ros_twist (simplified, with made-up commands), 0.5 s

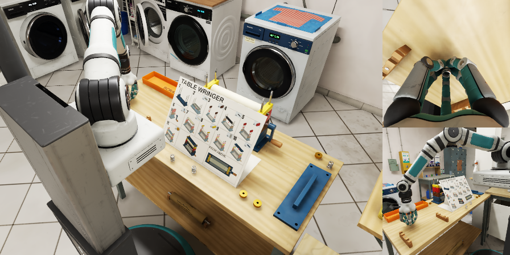R 462 497 35, 0 0 -100, -7 -100 0, 13, tips 0 -13 146, 13 -5 147, 9 12 147, -10 12 147, -14 -4 147. Base. Camera -219 -546 879, 56 50 -67, 66 -75 -1

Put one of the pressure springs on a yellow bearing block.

twist: {linear: {x: 0.044, y: -0.133, z: 0.184}, angular: {x: 0.00, y: 0.00, z: -0.59}}
gripper: {position: 0.001}
thumb: {thumb_x: 0.000, thumb_y: 0.000, thumb_z: 0.000}
index: {index_x: 0.000, index_y: 0.000, index_z: 0.000}
middle: {middle_x: 0.000, middle_y: 0.000, middle_z: 0.000}
ring: {ring_x: 0.000, ring_y: 0.000, ring_z: 0.000}
little: {little_x: 0.000, little_y: 0.000, little_z: 0.000}
cmd_vel: {linear: {x: 0.000, y: 0.000}, angular: {z: 0.000}}
